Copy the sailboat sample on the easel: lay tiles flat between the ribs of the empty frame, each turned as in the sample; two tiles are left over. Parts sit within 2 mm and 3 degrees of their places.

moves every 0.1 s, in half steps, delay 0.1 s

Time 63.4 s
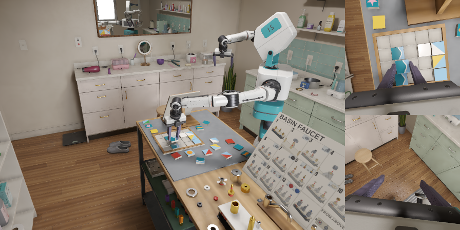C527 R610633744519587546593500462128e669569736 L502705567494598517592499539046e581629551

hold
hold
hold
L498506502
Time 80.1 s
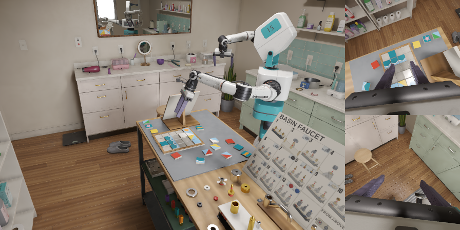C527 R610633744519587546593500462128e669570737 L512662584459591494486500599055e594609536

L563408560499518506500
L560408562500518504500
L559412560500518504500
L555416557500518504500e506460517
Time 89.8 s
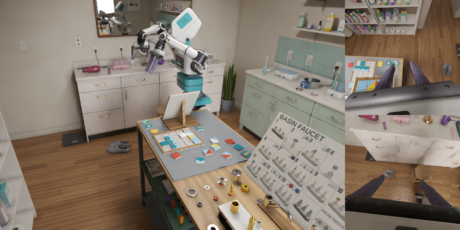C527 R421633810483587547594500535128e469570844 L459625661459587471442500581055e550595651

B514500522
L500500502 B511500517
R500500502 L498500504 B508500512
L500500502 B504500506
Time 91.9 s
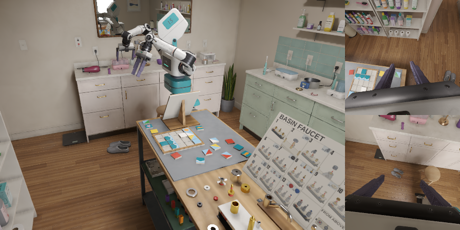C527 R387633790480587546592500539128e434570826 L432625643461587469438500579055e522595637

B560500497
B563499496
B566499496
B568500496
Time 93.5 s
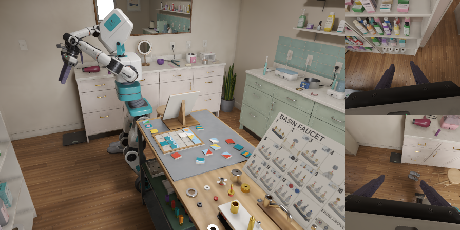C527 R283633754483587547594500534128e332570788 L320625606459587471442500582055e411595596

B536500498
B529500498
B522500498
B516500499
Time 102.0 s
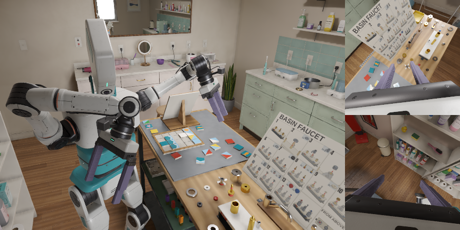C527 R453633384469587461422500563128e399570407 L561625492546587480460500408055e523595575

R502500500 B500500551
B500500556
B500500561
L500500502 B500500565
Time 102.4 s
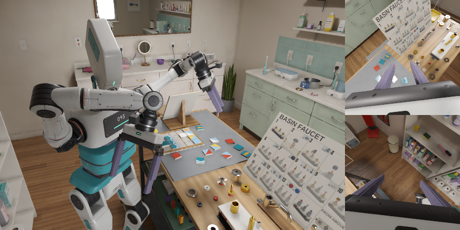C527 R474633393476587456412500548128e417570407 L562625519548587488476500403055e510596593

B500500568
B500500571
B500500574
B500500577
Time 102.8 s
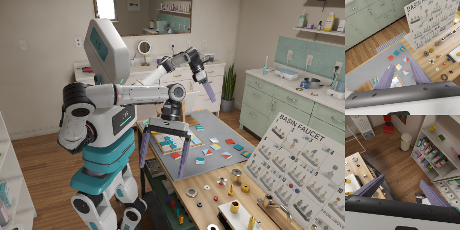C527 R498633409486587452404500528128e439570410 L556625551550587499498500400055e489596613

B500500579
B500500580
B500500582
R500500500 B500500583
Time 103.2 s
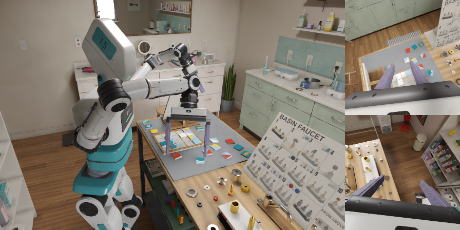C527 R522633437500587450400500500128e463570420 L538625590548587513526500403055e461596629

B500500583
B500500582
R500500500 B500500582
B500500581
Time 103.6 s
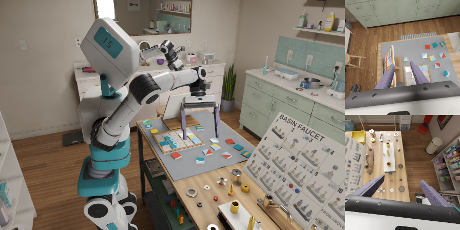C527 R536633464511587451403500478128e484570437 L517625617544587523547500412055e428596638

B500500580
B500500578
B500500575
B500500572
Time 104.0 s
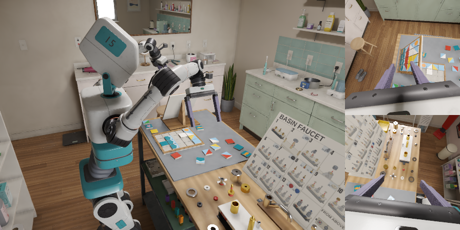C527 R543633496523586455411500455128e499570456 L488625639537587533567500426055e397596638

B500500570
B500500567
B500500562
B500500557
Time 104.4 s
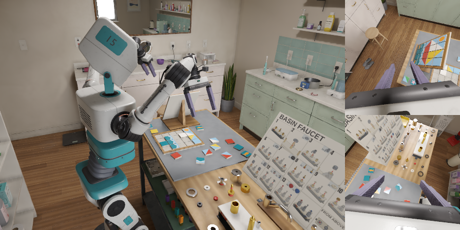C527 R543633523531586461422500437128e508570476 L459625652530587540581500441055e370596632

R500500498 B500500553
B500500549
B500500544
L502500500 B500500538
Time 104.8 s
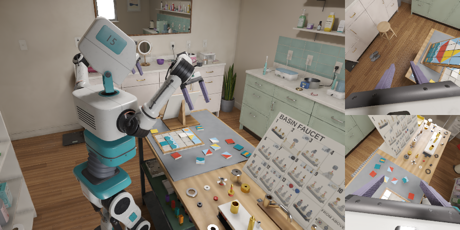C527 R539633543537586466433500426128e512570491 L436625657523587544589500454055e352596624

B500500532
B500500527
R500500498 B500500521
B500500515
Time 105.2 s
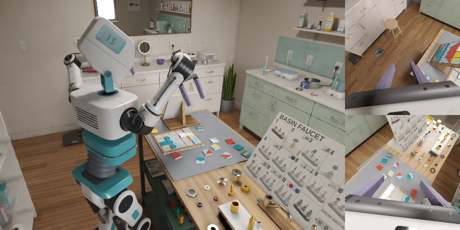C527 R535633554540586470440500420128e513570499 L424625659519587546593500462055e342596619

R502500498 L502500498 B500500509
hold
L502500500
hold
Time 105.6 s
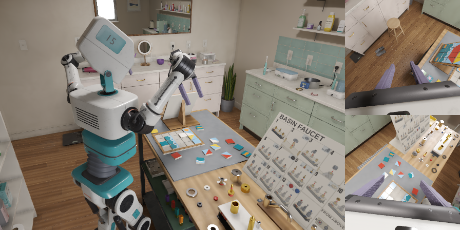C527 R535633555540587470441500419128e514570501 L422625659518587546593500464055e341595618

hold
R502502500500502500460
R510510501502510502460
R520522504504520504460
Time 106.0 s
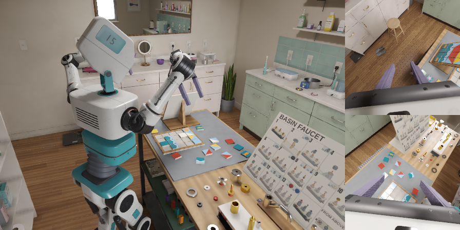C527 R536634555539587470438500421122e514571501 L422625659518587546593500464055e341595618

R531538507507534509460
R543552510511548511464
R555564513517560510500e546552521
R563572514519568510500e559570514
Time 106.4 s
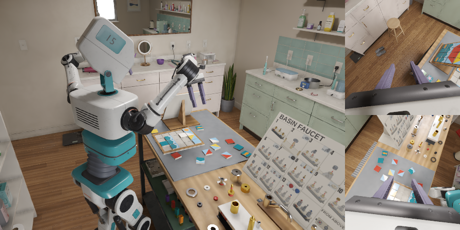C527 R545645558521592466415500448064e522579506 L422625659518587546593500464055e341595618

R567578516521572508500e558576508
R569580519524574504500e552576501
R568578521524574500500e541566494
R570578523524574496500e537564491
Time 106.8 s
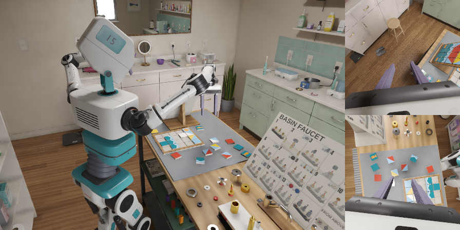C527 R560662562499597477400500503064e533595507 L422625659518587546593500464055e341595618

R572578525525574492500e533562489
R574578525523574490500e527562487
R574576525523574488500e521550488
R574576523522572484500
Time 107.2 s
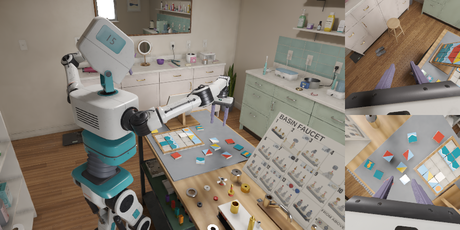C527 R578682567498600497422500563064e539609506 L422625659518587546593500464055e341595618

R572576521518570482500
R570574521514568479500e508544505
R563570518512560481500
R551562517509548485500
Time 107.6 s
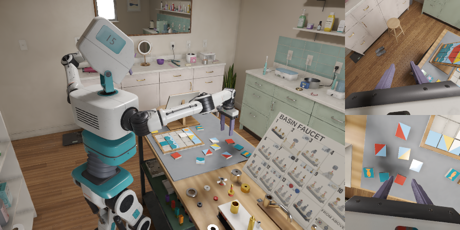C527 R591697570510599504457500591064e541619508 L422625659518587546593500464055e341596618

R537546514505532488500
R523530510503518490500
R510514505501508494500
R502504502500502498500
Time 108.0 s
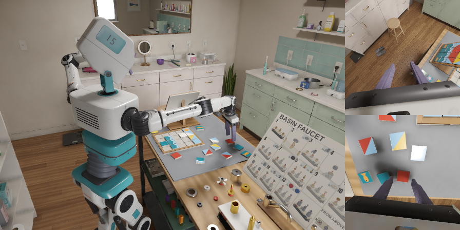C527 R597704572516599504474500597064e540623512 L422625659518587546593500464055e341596618

hold
hold
R500514502
R502528502500498500500
R502528502
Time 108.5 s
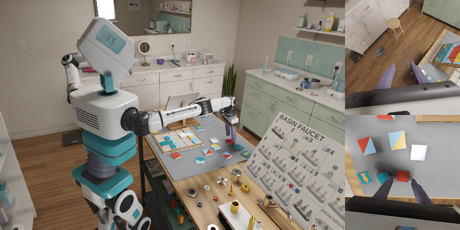C527 R597707572517599504474500597064e540625512 L422625659518587546593500464055e341596618

R500522500
hold
R500504500
hold
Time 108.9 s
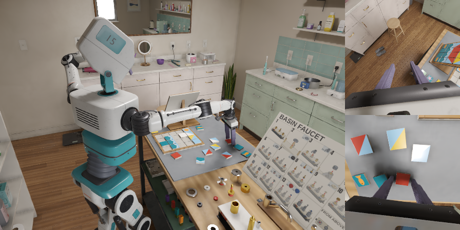C527 R597710572517599504473500596064e539627513 L422625659518587546593500464055e341596618

R500500502502500500475
hold
hold
hold
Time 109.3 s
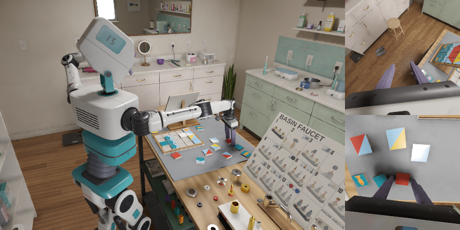C527 R597710572517598505473499596056e540627512 L422625659518587546593500464055e341596618

hold
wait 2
R500500498498500500490
hold
hold
